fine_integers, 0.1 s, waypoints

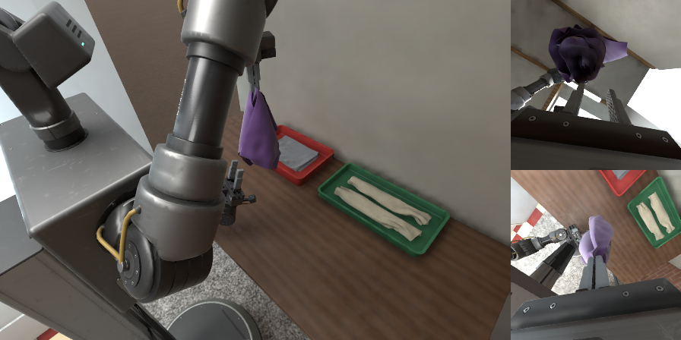R 479 3 1431, 0 0 -100, 87 -49 0, 2. L 409 49 1155, 33 -10 94, 32 95 -1, 41. Base. Camera 54 -508 1755, 45 58 -68, 73 -67 -9
47889,282,143106,-27148,-15804,11,218,40944,4942,115515,492,3551,-3223,4059,0,0,0

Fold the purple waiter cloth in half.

46996,1213,143726,-27138,-15815,11,26,40083,5348,116480,-243,2199,-2546,4059,-2,1,6
